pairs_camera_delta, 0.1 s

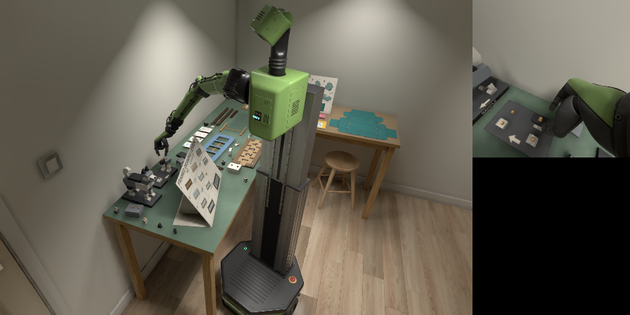R -436 -22 1692, 5 98 17, -94 -1 33, 17, tips 15 24 124, 15 69 126, 6 43 74, -10 40 66. Base. Camera 1072, 2 -82 -57

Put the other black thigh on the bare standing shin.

position x=+1 y=-1 z=-3 rotation rx=-0.9 ry=-0.2 rz=-0.6 grip=+1 thumb thumb_x=+0 thumb_y=-1 thumb_z=+0 index index_x=+0 index_y=+1 index_z=+0 middle middle_x=+0 middle_y=+0 middle_z=+0 ring ring_x=+0 ring_y=+0 ring_z=+0 | base forward=+0 left=+0 turn_left=+0.0
